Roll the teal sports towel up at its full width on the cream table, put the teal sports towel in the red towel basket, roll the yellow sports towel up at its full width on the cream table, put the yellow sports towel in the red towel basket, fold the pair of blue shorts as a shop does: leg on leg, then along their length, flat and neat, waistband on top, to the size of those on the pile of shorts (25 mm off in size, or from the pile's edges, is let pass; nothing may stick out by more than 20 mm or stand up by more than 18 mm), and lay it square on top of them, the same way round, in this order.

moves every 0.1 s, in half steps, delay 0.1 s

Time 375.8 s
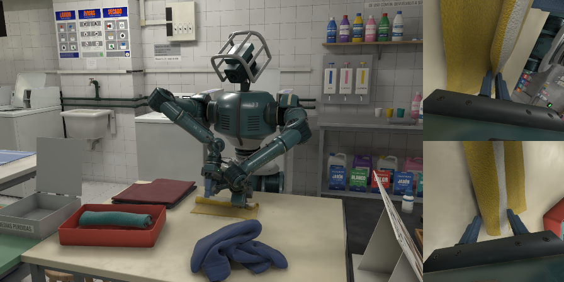C513 R493645606487590459473457414055e442547631 L525644588521574564522433571009e574573585

R496508490502500500500e490514502
R497506492496500501490
R497504496494500503490
R498502502498500502490
R501502504500500500490
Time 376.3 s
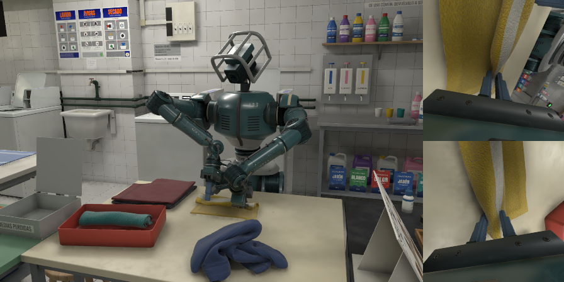C513 R492647605487590459473457414028e440549631 L525644588521574564522433571009e574573585

R500502502500500500490
R500502502500500500490
R500502502502500500491
R500504502502500500492
R498504502502500500492
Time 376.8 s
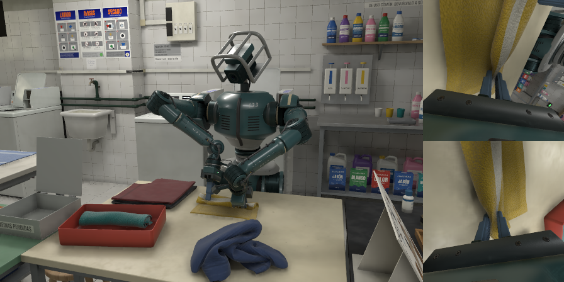C513 R492647605487590459473457414016e440549631 L525644588520574564522433571009e574573585

R498504502502502500493
R498504502502502500494
R498504502500500500494
hold
hold
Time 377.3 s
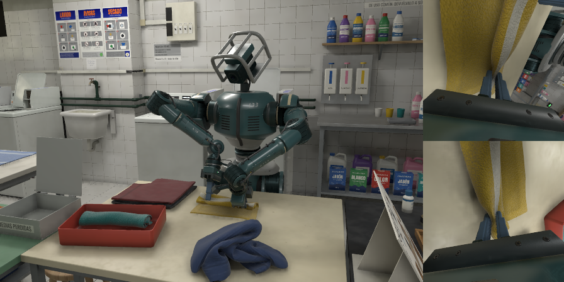C513 R492647605487590459473457414012e440549631 L525644588520574564522433571009e574573585

L499500496500502500510
L499498492500502502513
L498496490496500503500
L496494488492500503503
L496492487487500504500
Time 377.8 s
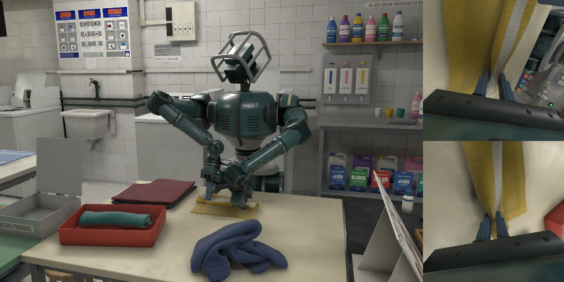C513 R492647605487590459473457414012e440549631 L524644586520576562523434572025e574572585

L496488487485500505503
L496486487483500505500
L494488487481500505500e514466500
L496486490479500508500e518458499
L499484496477500508505e528460499
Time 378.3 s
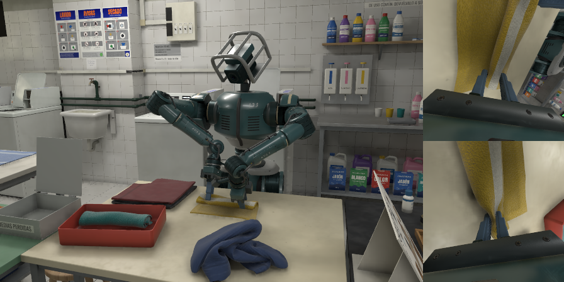C513 R492647605487590459473457414012e440549631 L523641583516585550526447581028e578564584

L500484500477500508500e531462501
L500484500475500508503
L500482500475500508500
L498484500475500508500
L501488508473500507500
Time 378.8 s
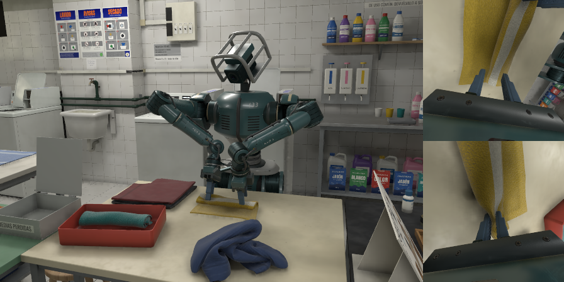C513 R492647605487590459473457414012e440549631 L523637583510594532529466590036e584556585

L505492515471500509504
L508494521469500509500
L506494521469500509500e516454513
L506492521467500510500
R500504502502500500500 L506492521469500509503
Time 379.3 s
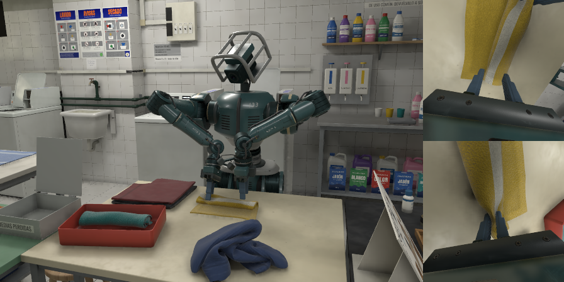C513 R492647605487590459473457414012e440549631 L524635587502600506530494595040e590546587

L506498521473500511500
L506502521477500508500
L506506521477500508500e498492502
L506506521477500506503e499506496
L508506521477500506500e495510495
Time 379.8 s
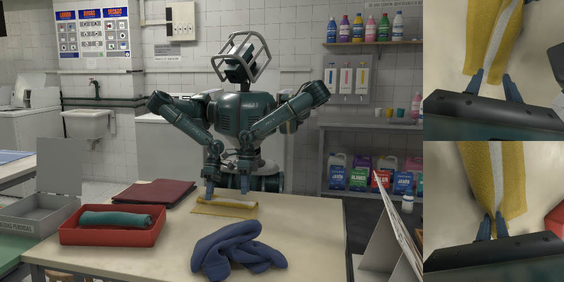C513 R492647605487590459473457414012e440549631 L526634592494598481530520593043e591539590

L507504519479500506500e489504498
L502502512487500504500e490500500
Le496500499
hold
hold
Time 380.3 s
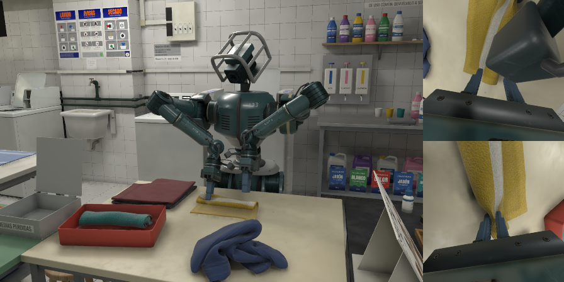C513 R492647605487590459473457414012e440549631 L527635596490594467529534589046e589540589

L495506481513500496489
L488508462525500492478
L484508452531500491500
L482508454531500491476
L482508454531498491500
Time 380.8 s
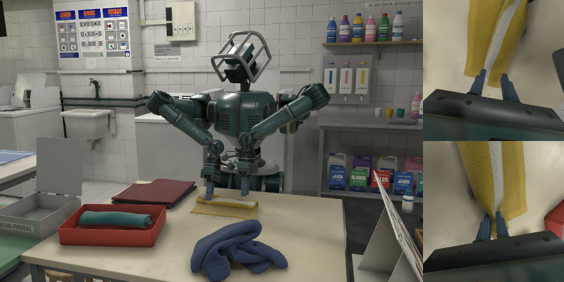C513 R492647605487590459472457414012e440549631 L525636590495598481530520593029e591542589

L485510456529500491490
L488520463527500493500e480538489
L491530473525500494497
L494536479523500492500
L495538481521500492500
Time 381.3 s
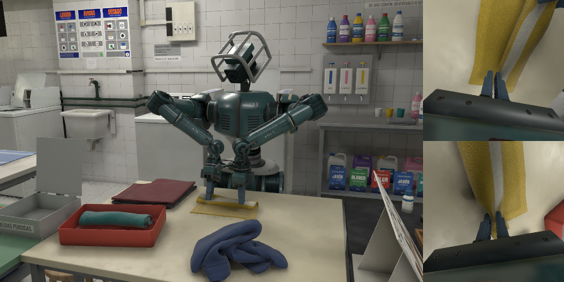C513 R492647605487590459472457414012e440549631 L521641580502600509530491595004e586554585

L496538488
L500532498504500499514
L503518508498500500500
L504506512494500501523
L504504513492500503500
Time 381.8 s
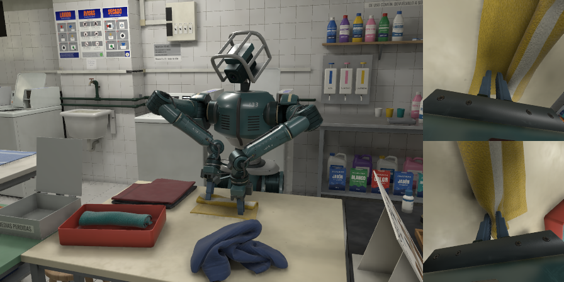C513 R492647605487590459473457414012e440549631 L521648578505598517530482594016e583560584

L504504513492500503500
L504504510
hold
hold
hold
L504492501498502500497e500486502
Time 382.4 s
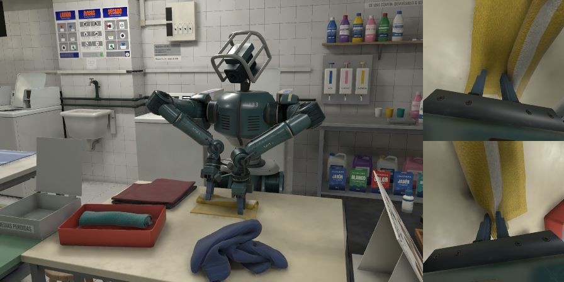C513 R492647605487590459473457414012e440549631 L521648581503599512530488595031e585558585

L508482501494502499510
L507468507488500502506
L506460513485500505514
L505456517481500507500
L505460517479500508505
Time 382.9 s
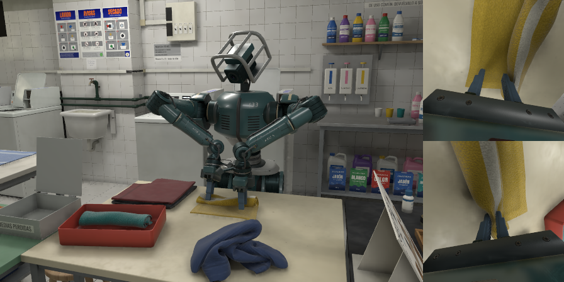C513 R492647605487590459473457414012e440549631 L523642582502600504531495595042e588551586

L508474525475500506500
L512490535473500507504
L513500542473500509500
L511502543471500509503
L511500543471500509500
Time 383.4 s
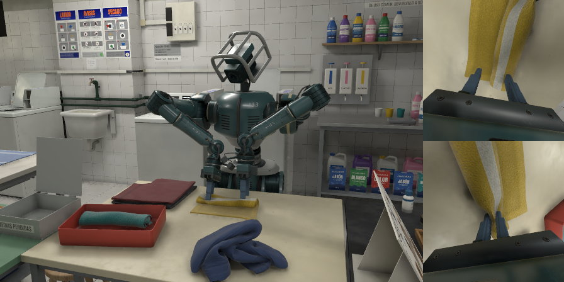C513 R492647605487590459473457414012e440549631 L526637590495598482530519593051e590542589

L510502539473500509504
L508520521477500508500
L500538502481500507500
L497536494e486542486
L499524496e500534490
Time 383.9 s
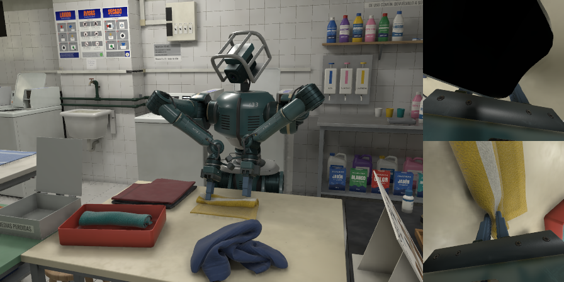C513 R492647605487590459473457414012e440549631 L528641597488591460528542586058e584543588

L500518498e511530490
L500518498502500498481e507528493
L499514494506500497500e515524493
L497512492508500499474e517520495
L497508492502500500500e510514496
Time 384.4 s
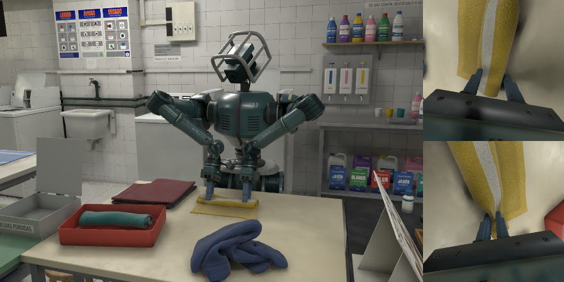C513 R492647605487590459473457414012e440549631 L527646595488591461528541587039e587552586

L499506494496500501490e500510498
L499504496496500501490e498502498
L502504500498500500490
L502504502500498500490
L503504504500500500491
